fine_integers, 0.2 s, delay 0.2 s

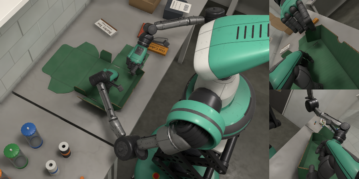R 385 -89 83, 0 23 -97, 2 97 23, 23, tips 19 21 106, 16 74 108, 6 44 74, -10 40 66, -22 39 60. L 469 4 17, 2 0 -100, -1 100 0, 48, tips 14 -3 125, 14 -89 125, 6 -43 73, -10 -41 64, -22 -40 59. Base. Camera 70 706 1321, 19 -48 -85, -89 -46 6
38513,-8894,8290,-278,-31175,-3608,2323,1883,2068,10567,1635,7425,10752,613,4358,7441,-963,4046,6614,-2158,3897,6022,46927,403,1667,-154,31172,42,4806,1371,-291,12462,1377,-8850,12487,614,-4343,7284,-958,-4052,6445,-2169,-3968,5851,0,0,0

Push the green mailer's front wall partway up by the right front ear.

43369,-8601,6670,-225,-31168,-3638,2585,1273,1768,10663,1621,7434,10754,613,4340,7491,-968,4074,6621,-2125,3827,5973,46813,638,159,-157,31319,582,4973,1461,-275,12473,1489,-9084,12571,616,-4344,7295,-960,-4056,6410,-2153,-3969,5863,5,-1,0
